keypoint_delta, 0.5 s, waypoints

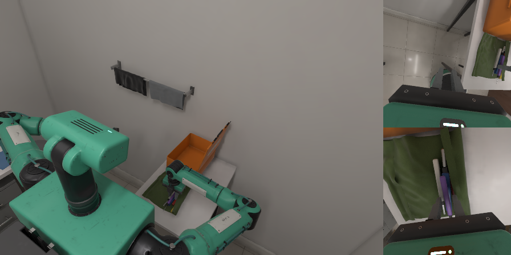R 6 1025 724, 0 100 1, 89 0 -45, 27. L -299 923 854, 30 95 12, 85 -21 -48, 20. Base. Camera 1063, 6 61 79, 99 -10 0

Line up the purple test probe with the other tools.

R500502500505501499496501503 L500500500500500500500500500 B500500500
